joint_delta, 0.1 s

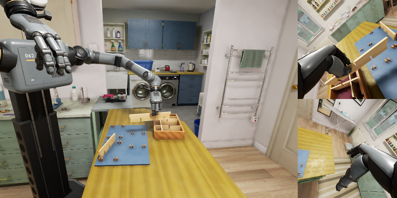R joints 60 73 -22 111 -107 96 -137, 516 -187 1318, 0 0 -100, 100 0 0, 96, tips 17 -13 122, 29 106 123, 6 107 125, -18 107 121. L joints 34 81 -47 95 114 -43 -48, 573 345 1004, 5 -7 -100, -61 79 -9, 0, tips 17 -38 123, 24 -54 124, 6 -54 124, -13 -42 57. Torso joints 790. Base. Camera 960 -423 1363, -46 84 -30, 87 49 2

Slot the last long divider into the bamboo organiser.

R499500500500499499500500t500500500 L503556429559337648791500t504471486i499516493m500513492r500501500 B500500500
